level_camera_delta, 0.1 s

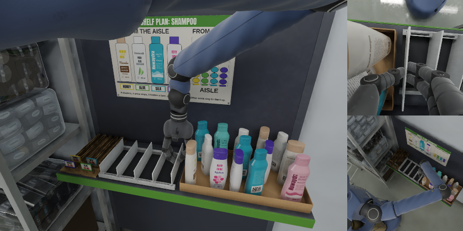R 5 527 677, -3 100 1, -97 -3 24, 0, tips 0 -9 175, 15 11 177, -15 10 178. Base. Camera 605, -1 45 90, 100 2 0

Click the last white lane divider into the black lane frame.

R499506499500500500501t500525486i500478489m500477489 B500500500
